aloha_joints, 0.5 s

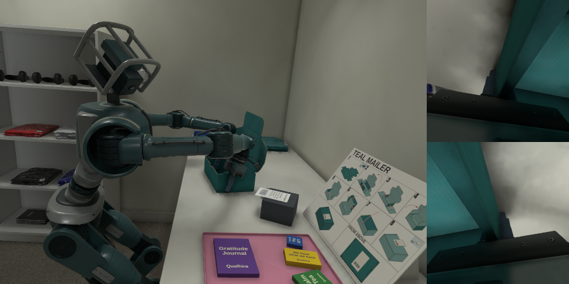R joints 94 8 -105 67 -65 89 -126, 467 -17 22, -31 0 -95, 2 -100 -1, 12. L joints 82 40 -84 83 96 -102 45, 468 221 21, -29 -1 -96, 2 -100 1, 13. Torso joints 261. Base. Camera 128 -1064 502, 24 94 -25, 97 -23 7
[1.425, 0.700, -1.469, 1.448, 1.676, -1.772, 0.786, 0.12, 1.642, 0.141, -1.828, 1.166, -1.136, 1.555, -2.194, 0.11, 0.261, 0.000, 0.000, 0.000]

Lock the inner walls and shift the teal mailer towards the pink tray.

[1.390, 0.684, -1.489, 1.399, 1.694, -1.787, 0.762, 0.11, 1.600, 0.127, -1.843, 1.121, -1.122, 1.575, -2.222, 0.11, 0.257, 0.000, 0.000, 0.000]
